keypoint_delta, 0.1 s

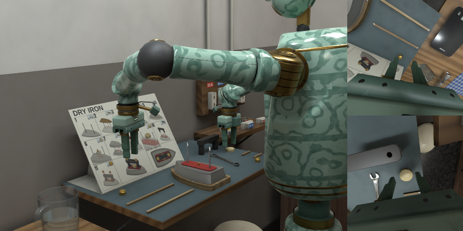R 223 486 1722, 0 100 -2, 66 2 75, 54. L -143 373 1241, 0 100 0, -44 0 -90, 36. Base. Camera 525, -1 21 98, 100 3 0

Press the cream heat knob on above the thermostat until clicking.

R500501499499501501499501501 L500500500 B500500500
